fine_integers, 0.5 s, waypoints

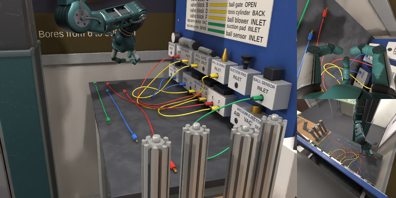R 272 248 140, 26 53 -81, 96 -5 28, 22, tips 0 -19 137, 17 10 137, -17 10 136. Base. Camera 55 -895 375, 25 91 -34, 97 -26 1
27173,24777,13990,-19551,-20240,-8776,2179,0,-1889,13660,1664,961,13653,-1687,974,13641,0,0,0

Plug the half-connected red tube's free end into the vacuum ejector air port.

19749,31978,4496,-14650,-23231,-7764,2161,0,-1943,13589,1639,977,13658,-1696,937,13647,5,0,2
